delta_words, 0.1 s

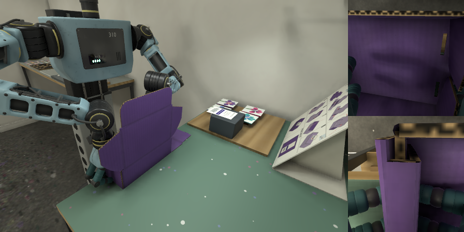R -184 425 392, -1 100 0, 61 1 79, 4, tips 19 -11 106, 19 9 105, -19 9 105, -19 -11 107. L -80 377 520, -13 98 -16, 61 21 77, 112, tips 19 65 131, 19 -65 132, -19 -65 131, -19 66 131. Base. Camera 416, 1 45 89, 100 -3 0

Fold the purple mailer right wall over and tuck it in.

R up 4 away 1 tipaway 0 close 2t500499500i500501500m500501500r500499500 L right 2 up 34 away 2 tipaway 0 close 19t500488500i500511500m500512500r500488500 B500500500
